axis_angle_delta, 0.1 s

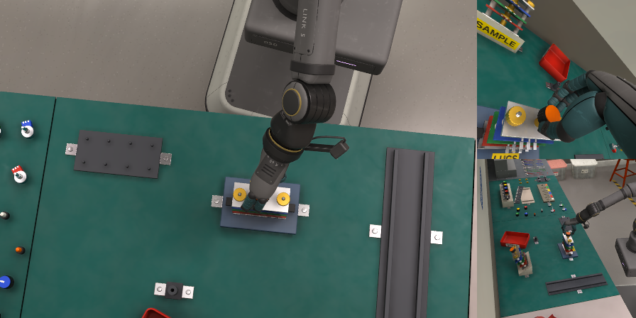R 507 27 134, 10 -4 -99, 93 -34 11, 24, tips 13 21 104, 18 57 105, 4 58 105. Base. Camera 703 50 1344, -20 -6 -98, -27 96 -1

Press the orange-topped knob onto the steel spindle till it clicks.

position: 0.0 -0.1 0.6; rotation: 0.30 0.94 -0.14 3.6; gripper: 2.8; thumb: 0.0 -0.2 0.0; index: 0.0 0.1 0.0; middle: 0.0 0.3 0.0
base: 0.0 0.0 0.0
